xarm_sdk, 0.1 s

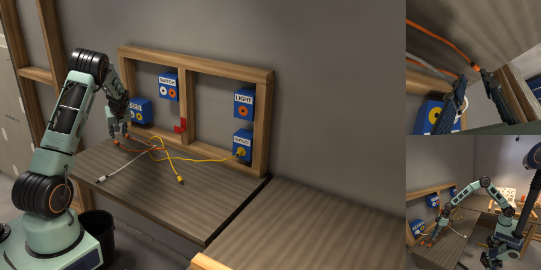R 551 439 80, 24 50 -83, -90 44 0, 35. Camera -233 -777 776, 66 60 -45, 66 -75 -1
arm.set_servo_cartesian([550.7, 439.2, 79.9, -179.8, 33.6, -115.9])
arm.set_gripper_position(216)

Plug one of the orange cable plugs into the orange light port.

arm.set_servo_cartesian([551.9, 450.2, 58.9, -180.0, 34.0, -114.0])
